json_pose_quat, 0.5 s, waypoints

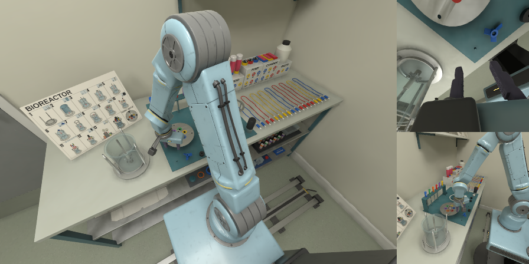R 428 98 122, 1 0 -100, -59 -81 -1, 46. Base. Camera 8 151 710, 56 -28 -78, -45 -90 0
{"arm": {"position": [0.428, 0.098, 0.122], "rotation": [0.003, -0.951, 0.308, -0.006], "gripper": 0.046}, "base": [0.000, 0.000, 0.000]}

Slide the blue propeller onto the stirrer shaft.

{"arm": {"position": [0.411, 0.046, 0.057], "rotation": [0.004, -0.920, 0.392, -0.005], "gripper": 0.045}}
